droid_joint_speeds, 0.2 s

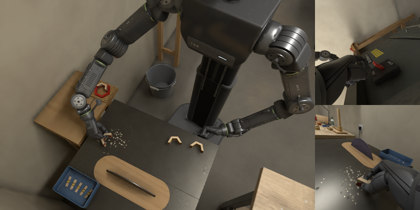R joints 39 39 -49 51 111 -58 -48, 538 -249 929, -27 43 -86, 80 60 5, 0, tips 13 30 104, 13 47 105, 5 38 55, -8 35 48, -18 35 44. L joints -17 36 -51 79 19 37 -87, 272 121 820, 96 -14 -26, 14 99 0, 0, tips 28 -65 79, 24 -92 102, 4 -33 53, -8 -31 49, -19 -31 46. Torso joints 914. Base. Camera 691 181 1878, -39 -30 -87, -58 81 -2

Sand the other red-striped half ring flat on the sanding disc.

[0.00, 0.00, 0.00, 0.00, 0.00, 0.00, 0.00, 1.00, -0.003, -0.020, 0.007, -0.005, 0.026, 0.010, 0.000, 0.000, 0.000, 0.000, 0.000, 0.000, 0.000, 0.000, 0.000, 0.00, 0.00, 0.00, 0.00, 0.00, 0.00, 0.00, 1.00, 0.000, 0.000, 0.000, 0.000, 0.000, 0.000, 0.000, 0.000, 0.000, 0.000, 0.000, 0.000, 0.000, 0.000, 0.000, 0.000, 0.000, 0.000, 0.00]
